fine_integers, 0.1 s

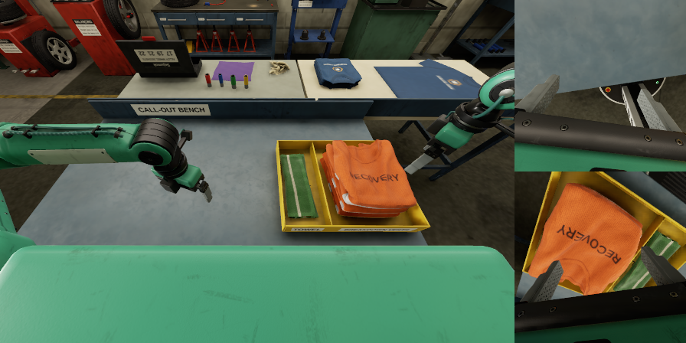R 422 -456 1122, 0 1 -100, -63 77 1, 110. L 359 196 1040, 0 0 -100, -34 -94 0, 110. Base. Head 0 56. Camera 125 -1 1495, 56 0 -83, 0 -100 0
42224,-45601,112157,-10531,29525,139,10961,35940,19648,104048,-30893,5477,17,10991,0,0,0,7,9762

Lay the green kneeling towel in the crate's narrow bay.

40543,-49889,112546,-11686,29098,160,10961,35952,19656,104042,-30899,5478,15,10991,-1,-24,0,13,9762
